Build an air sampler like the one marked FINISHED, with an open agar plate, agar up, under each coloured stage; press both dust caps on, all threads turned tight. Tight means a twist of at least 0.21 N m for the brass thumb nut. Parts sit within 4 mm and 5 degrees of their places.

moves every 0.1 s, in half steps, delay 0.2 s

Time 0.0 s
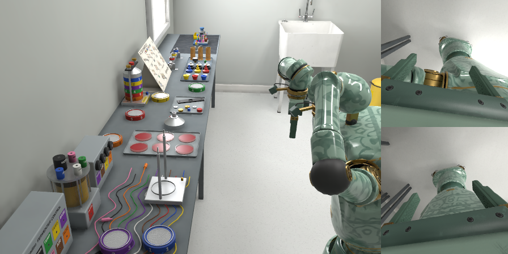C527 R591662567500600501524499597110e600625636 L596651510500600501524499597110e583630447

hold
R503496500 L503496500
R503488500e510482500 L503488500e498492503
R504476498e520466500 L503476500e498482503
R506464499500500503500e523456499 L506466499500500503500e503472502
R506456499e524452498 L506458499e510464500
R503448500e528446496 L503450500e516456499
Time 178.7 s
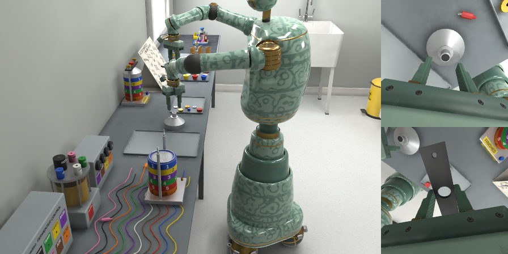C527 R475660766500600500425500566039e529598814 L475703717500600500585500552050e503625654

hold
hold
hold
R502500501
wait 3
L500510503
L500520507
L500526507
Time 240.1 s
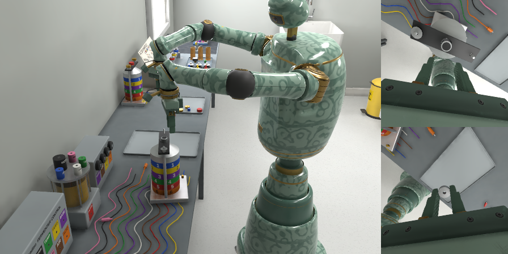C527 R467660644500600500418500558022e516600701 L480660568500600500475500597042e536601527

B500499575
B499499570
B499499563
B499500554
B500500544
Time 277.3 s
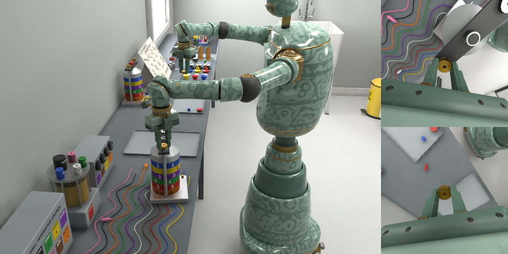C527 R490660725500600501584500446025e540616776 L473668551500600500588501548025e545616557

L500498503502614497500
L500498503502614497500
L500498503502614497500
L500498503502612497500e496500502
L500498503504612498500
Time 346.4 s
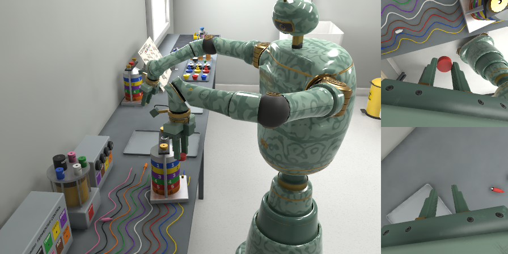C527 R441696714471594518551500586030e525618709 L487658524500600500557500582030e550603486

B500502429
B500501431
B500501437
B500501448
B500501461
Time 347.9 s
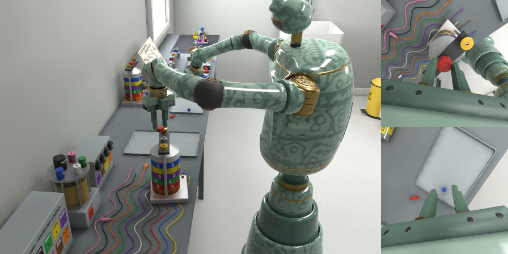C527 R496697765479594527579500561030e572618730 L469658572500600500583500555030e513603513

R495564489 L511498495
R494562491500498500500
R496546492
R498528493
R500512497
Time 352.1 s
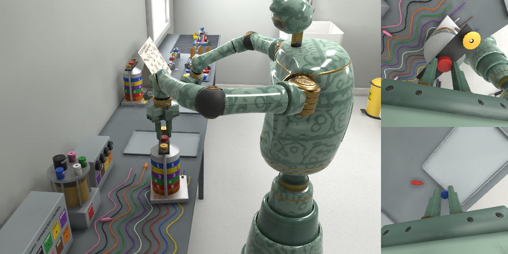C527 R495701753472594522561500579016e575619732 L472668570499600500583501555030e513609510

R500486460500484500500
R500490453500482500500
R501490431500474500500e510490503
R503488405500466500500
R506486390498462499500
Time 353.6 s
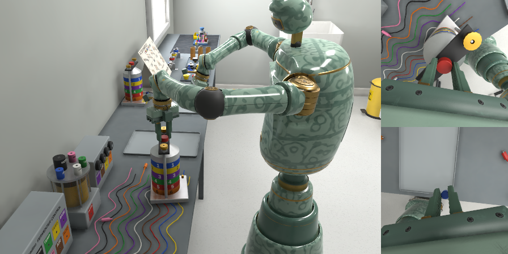C527 R499686682466594492475499597016e571613730 L472669570499600500583500555030e513609510

R508482382498460499500
R509484383500458500500
R510484385500458500500e435484450
R508486392498462499500
R507486403498466499500
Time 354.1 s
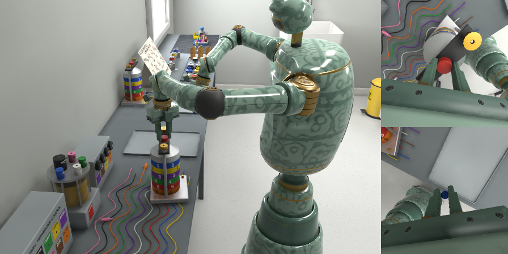C527 R502681651472594480440499580016e555610720 L472669570499600500583501555030e513609510

R506490428500474500500
R503494455499484502500
R500496480
hold
hold
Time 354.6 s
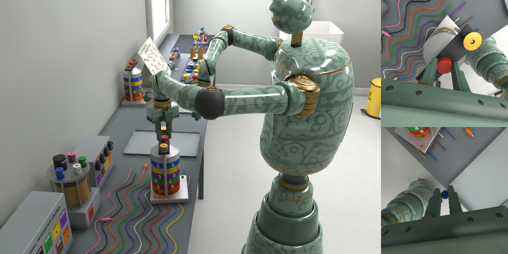C527 R504679629479594473421499561016e542608708 L472669570499600500583500555030e513609510

hold
hold
hold
R497502500
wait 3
L501510498
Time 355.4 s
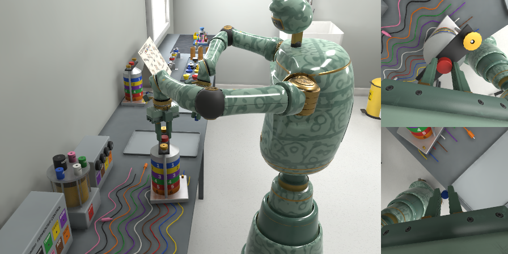C527 R504679628479594473421500561016e542608708 L472669570499600500583501555030e513609510

L501504498
L501500498
R500500500 L501496498
L501494498
hold
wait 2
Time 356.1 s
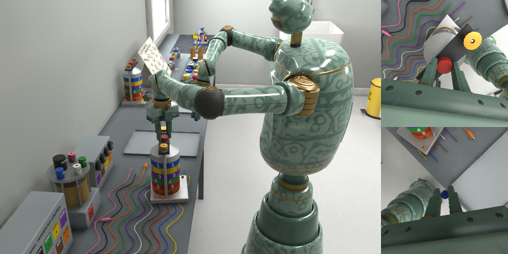C527 R504679628479594473421500561016e542608708 L472668570500600500583500555030e513609510

L502494501
L502488501
L501484498
L501486498
L500498500
L502510501
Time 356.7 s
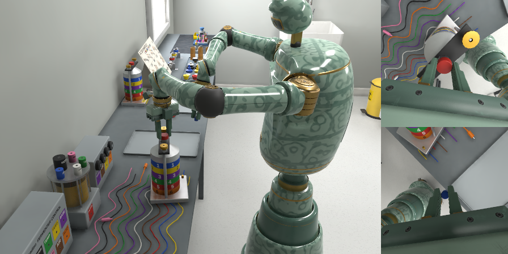C527 R504679628479594473421500561016e542608708 L472666570500600500583500555030e513607510

L502516501
L501514498500500500512
L501510498
hold
hold
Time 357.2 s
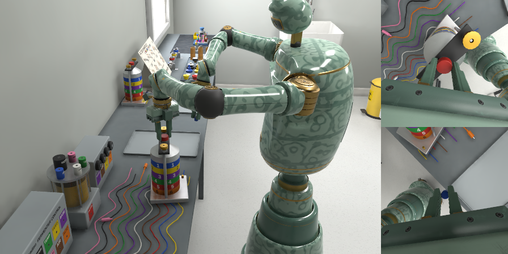C527 R504679628479594473421500561016e542608708 L472668570500600500583500555042e513608510

L502496501
L502490501
L501484498
L501482498
L501484498
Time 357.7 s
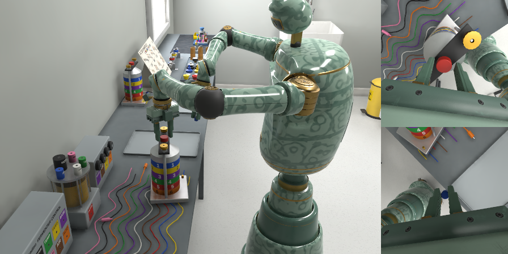C527 R504679628479594473421500561016e542608708 L472668570500600500583500555042e513608510

L503490500
hold
L500498500
L500498500500500500460
L500498500500500500460
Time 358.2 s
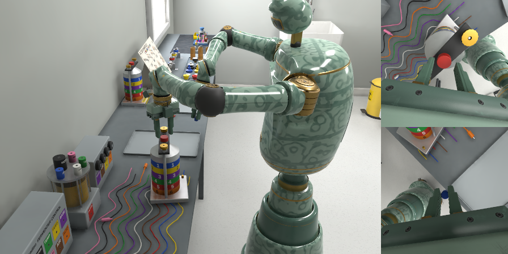C527 R504679628479594473421500561016e542608708 L473665570500600500583500555042e513607509

L500500500500500500469
hold
hold
L503502500
L503506500
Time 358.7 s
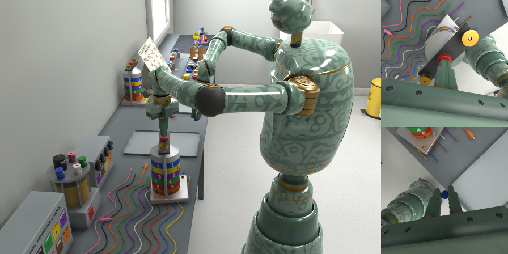C527 R504679628479594473421500561016e542608708 L472665570500600500583500555000e513607510

L501508498
L500508500
hold
hold
hold
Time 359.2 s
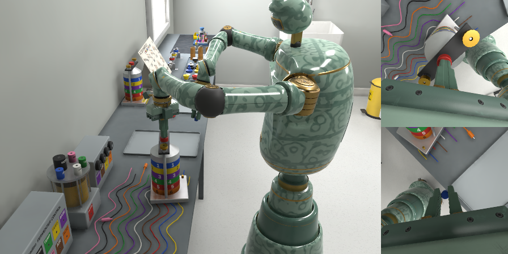C527 R504679628479594473421500561016e542608708 L472666570500600500583500555000e513607510

L503508500
L503512500
L501518498
L500524500
L501528498
L500528500
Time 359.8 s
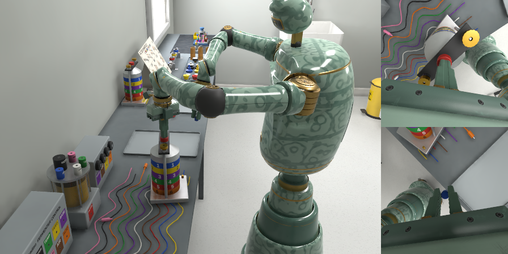C527 R504679628479594473421500561016e542608708 L472666570499600500583501555000e513608509

L500524500
L500516500
L500510500
L500504500
hold
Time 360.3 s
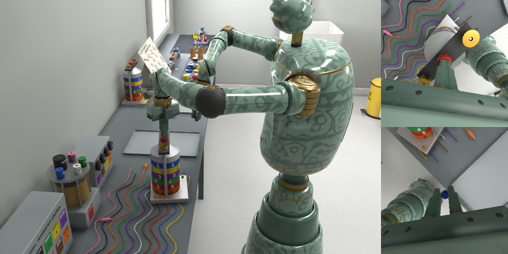C527 R504679628479594473421500561016e542608708 L472666570499600500583500555000e513608510

L500504500
hold
hold
L500492500
L502478497500500500540
L511466485500500500540
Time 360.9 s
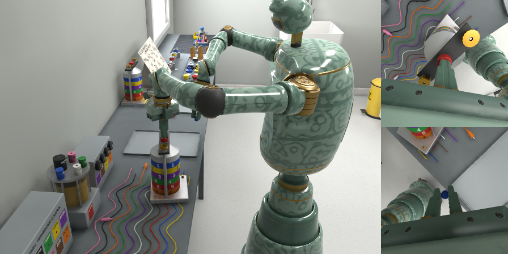C527 R504679628479594473421500561016e542608708 L472666570500600500583500555000e513608510

L522466467500500500540
L537478440500500500540
L548492418
L555498409
L559500407500500497500
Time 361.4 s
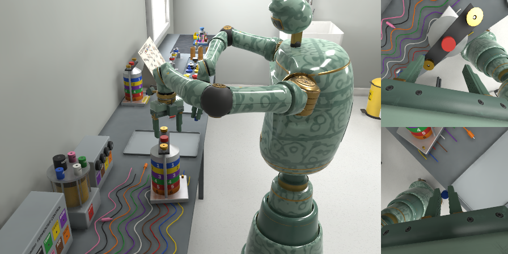C527 R504679628479594473421500561016e542608708 L478660560499600500583501555080e517604502

L559500407
L559500407
L555500411
L550500422501500498500
L536500444
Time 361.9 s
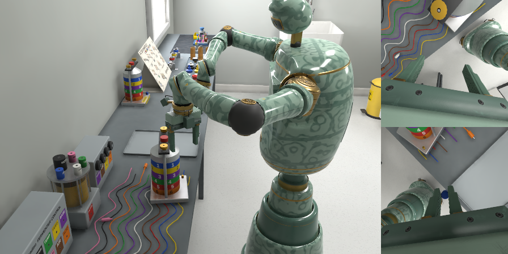C527 R504679628479594473421500561016e542608708 L493660535499600500583501555080e535606479

L520500465
L509500484
hold
hold
B500501500
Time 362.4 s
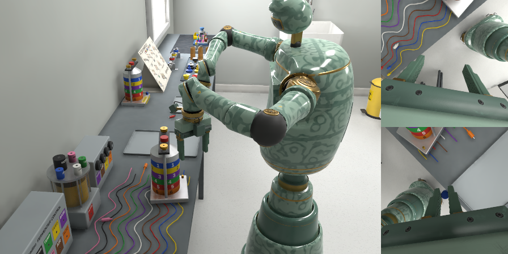C527 R504679628479594473421500561016e542608708 L499660525500600500583500555080e547609470

B500507501
B500518502
B500530503
B500539504
B500543505
B500542505
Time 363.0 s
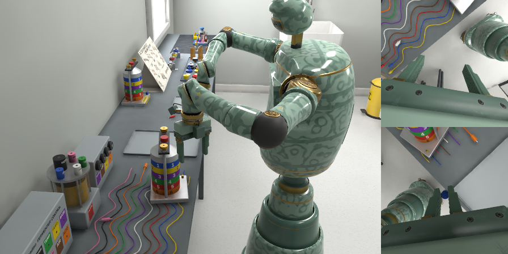C527 R503679622479594472420500560016e540608701 L499660518500600500583500556080e547609463

L502498501 B499537504
B499527503
B500515502
hold
hold
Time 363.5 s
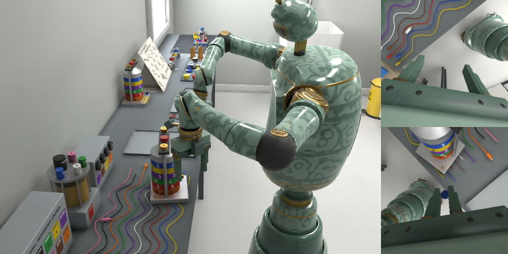C527 R500679599479594473419499559016e536608680 L498660495500600501582500557080e547609442

hold
hold
hold
hold
hold
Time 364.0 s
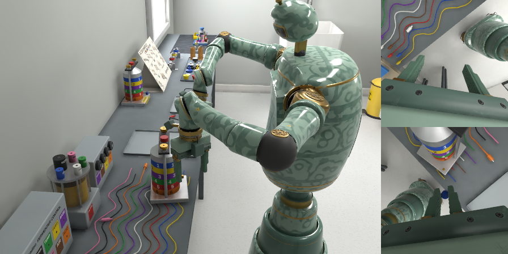C527 R500679598479594472419500559016e536608679 L498660494500600500582500557080e547609441

R498510496
R492526487
R483552475
R476572468
R472588460
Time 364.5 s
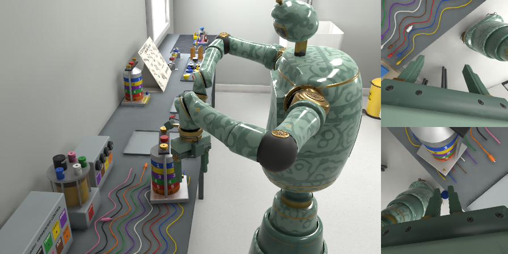C527 R499681597480594472419500559016e535610677 L498660494500600500582500557080e547609441

R472594457
R472592460
R478584466
R484562478
R491540488
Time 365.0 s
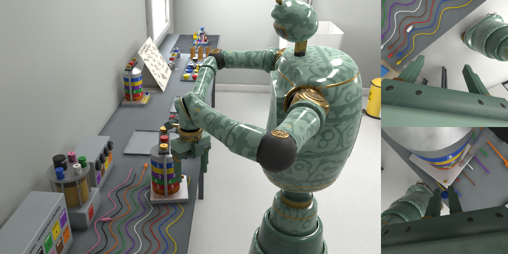C527 R492704586480594472419500559016e527625665 L497660494500600500582500557080e547609441

R496518495
R500504497500500500500
hold
hold
hold
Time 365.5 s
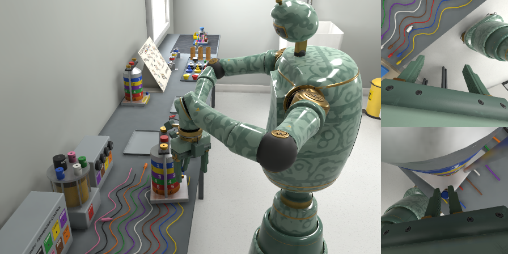C527 R490714583480594472419500559016e526632659 L498660494500600500582500557080e547609441

hold
R502498501
R503498500
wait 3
R500508500
R498516499
R498520499
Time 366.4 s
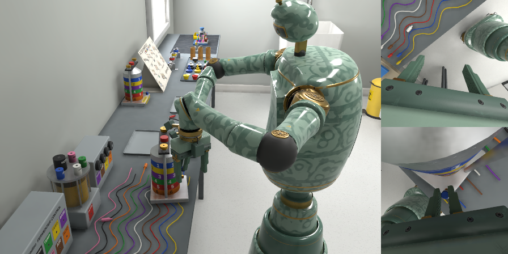C527 R490714583480594472419500559016e526632659 L498660494500600500582500557080e547609441

R498520499
R498518499
R500516500
R502512501
R500508500
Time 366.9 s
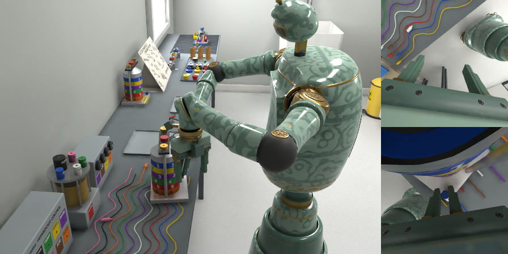C527 R489719582480594472419500559016e526635658 L497660494500600500582500557080e547609441

R500504500
hold
hold
R502504501
R502508501
R500510500
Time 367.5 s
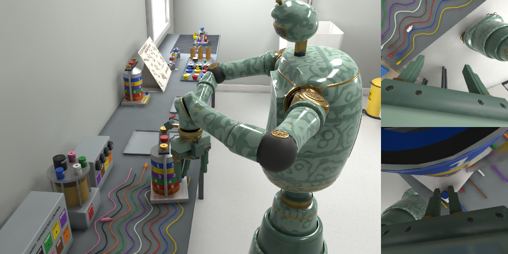C527 R489721583480594472419500559016e526637657 L497660494500600500582500557080e547609441

R500512500
R502516501
R502520501
R502524501
R502526501
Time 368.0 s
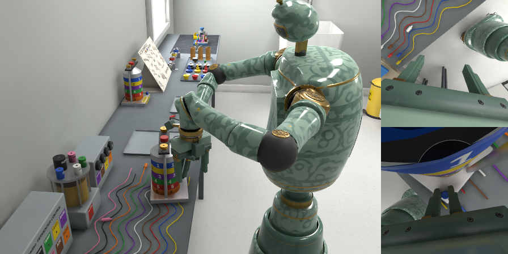C527 R489722582479594472419500559016e527638657 L498660494500600500582500557080e547609441

hold
R502518501
hold
hold
R502510501
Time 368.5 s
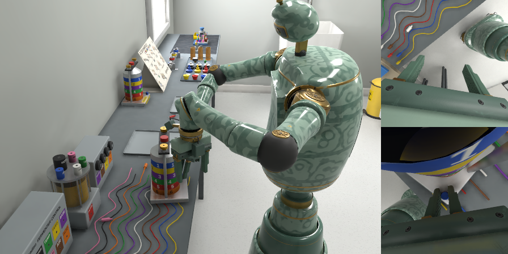C527 R489723582479594472419500559016e527639657 L498660494500600500582500557080e547609441

R502504501
R502498501
R502492501e496488499
hold
hold
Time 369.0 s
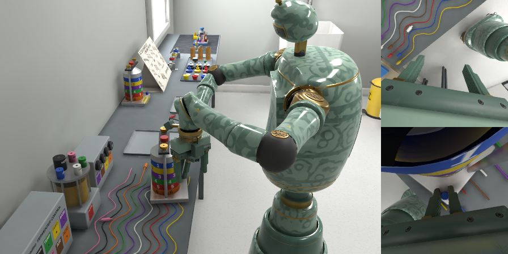C527 R489723582480594472419500559015e527639657 L497660494500600500582500557080e547609441

hold
R502492501500500500516
hold
hold
hold
R502494501
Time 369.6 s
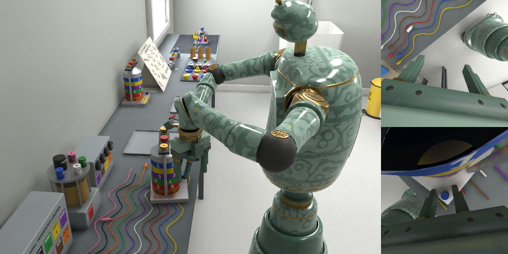C527 R489722582480594472419500559031e526637657 L497660494500600500582500557080e547609441

R502482504
R507462510
R516438519
R524422528
R532414538
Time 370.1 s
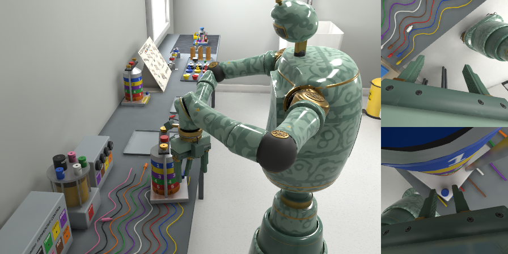C527 R490718584480594472419500559031e526635659 L497660494500600500582500557080e547609441

R534408545
R535406548
R532410541
R524416528e527438537
R517432527502500497540
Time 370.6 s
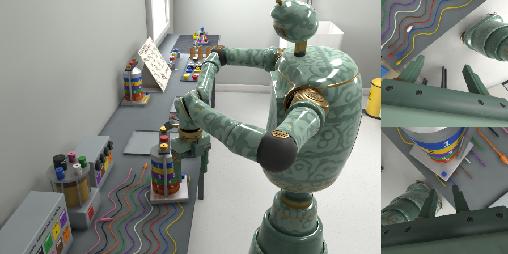C527 R497695594479594472419500559031e532619673 L498660494500600500582500557080e547609441

R513458539505500496540
R515482563508500493540
R522496588512500491513
R527500602513500489500
R527500609513500489500
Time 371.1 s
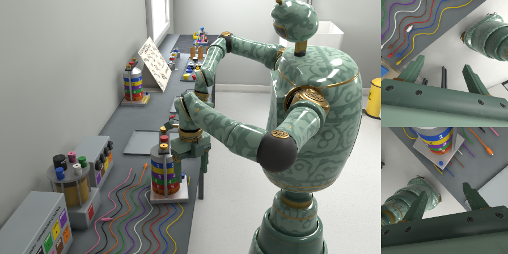C527 R502681605481595475419500559076e540609683 L497660494500600500582500557080e547609441

R527502609514500491500
R528502610515500489500
R528502610515500489500
R527502612515500489500
R526502606514500491500e557500527
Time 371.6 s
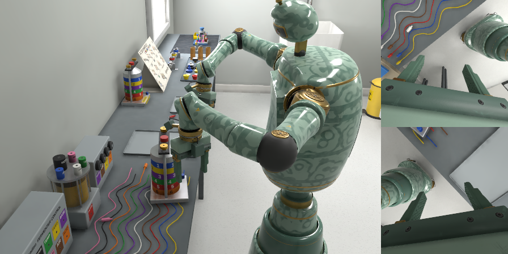C527 R509681633490599487419500559080e557608697 L498660494500600500582500557080e547609441

R525502598513500489500
R519500579512500491500
R513500554509500494500
R508500530
R503500512
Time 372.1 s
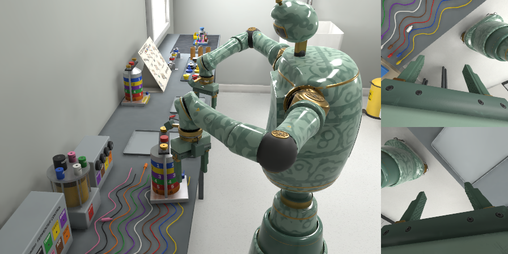C527 R515681659499600497419500559080e572609704 L498660494500600500582500557080e547609441

hold
hold
hold
hold
hold
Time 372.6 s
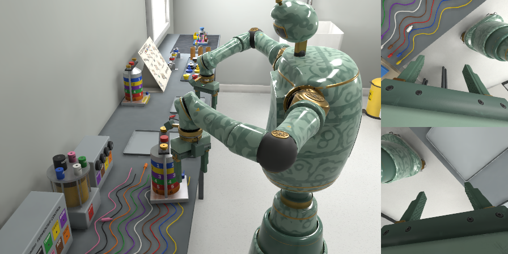C527 R516681663500600500419500559080e574610704 L498660494500600500582500557080e547609441

hold
hold
hold
hold
hold
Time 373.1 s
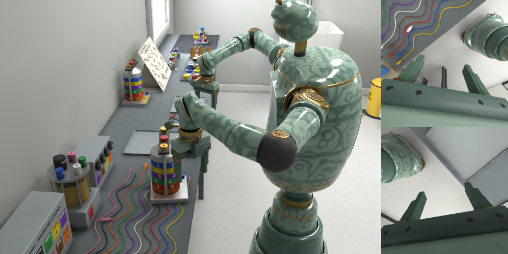C527 R516681663500600500419500559080e574610704 L498660494500600500582500557080e547609441

done
